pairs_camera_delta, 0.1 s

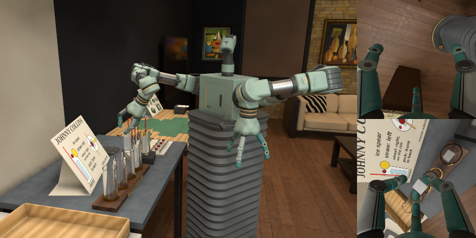R -248 45 1339, -50 80 33, 84 54 -4, 35, tips 0 -31 147, 21 11 149, -20 10 149. L 242 135 1034, -1 96 26, -54 -23 81, 142, tips 0 82 147, 71 -41 147, -71 -41 147. Base. Camera 670, 1 -97 -26

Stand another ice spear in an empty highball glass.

R: position x=+0 y=+42 z=+11 rotation rx=+0.1 ry=-0.5 rz=+0.3 grip=-15 thumb thumb_x=+0 thumb_y=+0 thumb_z=+0 index index_x=-6 index_y=-1 index_z=-2 middle middle_x=+5 middle_y=-1 middle_z=-2 | L: position x=+0 y=+0 z=+0 | base forward=+0 left=+0 turn_left=+0.0
